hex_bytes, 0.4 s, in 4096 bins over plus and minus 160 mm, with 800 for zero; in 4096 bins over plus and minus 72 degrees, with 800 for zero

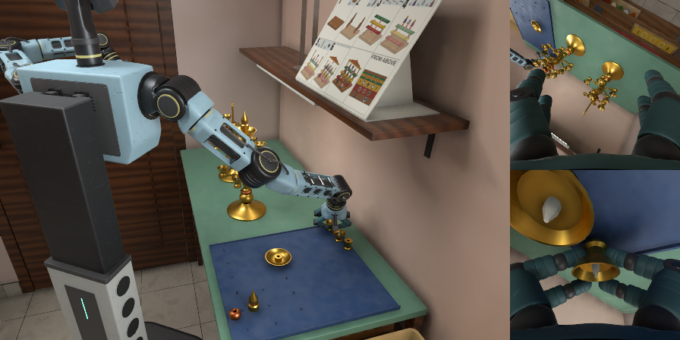R 266 766 1066, 5 91 41, -99 0 11, 15, tips 19 -15 109, 19 16 109, -19 12 108, -19 -12 108. L -472 361 1391, 55 81 -21, -44 50 75, 112, tips 19 66 131, 19 -66 131, -19 -66 131, -19 66 131. Base. Camera 782, 0 45 89, 100 1 0

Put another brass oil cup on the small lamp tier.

74980B64F800800800FFE80080C7FC8007F38048008008008008008008037FC7FF800800800000800800800800800800800800800800800800800800800
